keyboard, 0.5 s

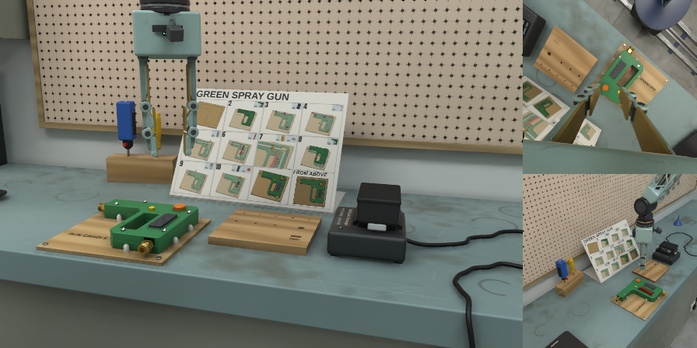R -174 162 910, 0 100 1, -97 0 -25, 50. Camera 349, 0 24 97, 100 -1 0

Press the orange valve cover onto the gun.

> r4 s1
